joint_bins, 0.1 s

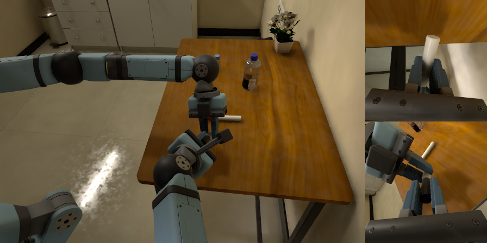R joints 73 59 -83 120 -154 39 -88, 626 -220 149, 80 43 -41, 20 -85 -49, 17. L joints 81 -11 -75 43 98 -84 88, 679 -184 120, -23 -42 -88, 63 -75 19, 17. Torso joints 140. Camera 346 -556 642, 40 60 -69, 80 -59 -5

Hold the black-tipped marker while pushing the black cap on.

128 127 128 127 128 128 128 0 128 129 128 130 128 128 130 0 128
